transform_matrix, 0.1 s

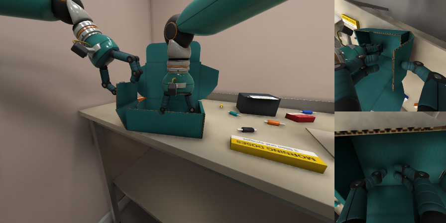R 520 133 21, 12 3 -99, -17 99 1, 13, tips 0 -16 145, 12 14 146, -12 14 146. L 466 268 123, 23 -51 -83, -7 84 -54, 44, tips 0 31 130, 12 -30 130, -12 -30 131. Base. Head 22 19. Camera 190 35 161, 88 35 -32, 37 -93 0
right matrix: -0.978 -0.171 0.122 0.520 -0.169 0.985 0.029 0.133 -0.125 0.007 -0.992 0.021; gripper: 0.013; thumb: 0.000 -0.016 0.145; index: 0.012 0.014 0.146; middle: -0.012 0.014 0.146
left matrix: -0.971 -0.070 0.228 0.466 -0.181 0.839 -0.512 0.268 -0.155 -0.539 -0.828 0.123; gripper: 0.044; thumb: 0.000 0.031 0.130; index: 0.012 -0.030 0.130; middle: -0.012 -0.030 0.131
base: 0.000 0.000 0.000
head: 0.382 0.325

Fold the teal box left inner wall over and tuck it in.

right matrix: -0.978 -0.172 0.120 0.519 -0.170 0.985 0.026 0.133 -0.123 0.005 -0.992 0.017; gripper: 0.017; thumb: 0.000 -0.015 0.146; index: 0.012 0.022 0.149; middle: -0.012 0.015 0.147
left matrix: -0.970 -0.037 0.242 0.460 -0.175 0.797 -0.578 0.319 -0.171 -0.603 -0.779 0.134; index: 0.012 -0.030 0.131
head: 0.379 0.325
